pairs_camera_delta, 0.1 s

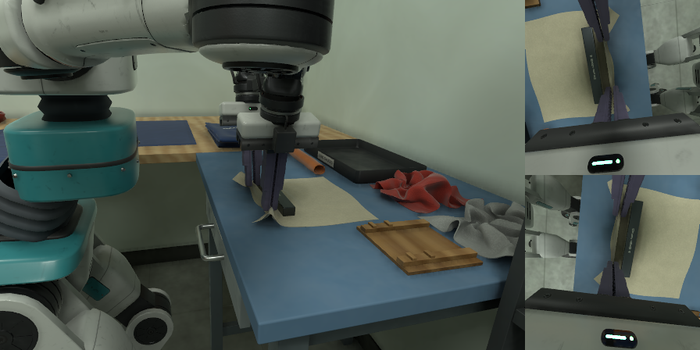R 13 50 633, -9 86 49, 97 -5 26, 2. L -22 11 750, 2 99 11, -97 5 -25, 6. Base. Camera 1087, 3 -95 -31

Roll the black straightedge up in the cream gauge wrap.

R: position x=+2 y=-5 z=-2 rotation rx=-0.1 ry=+0.0 rz=+0.0 grip=+3 | L: position x=+2 y=-5 z=-1 rotation rx=+0.1 ry=-0.1 rz=+0.1 grip=-1 | base forward=+0 left=+0 turn_left=+0.0
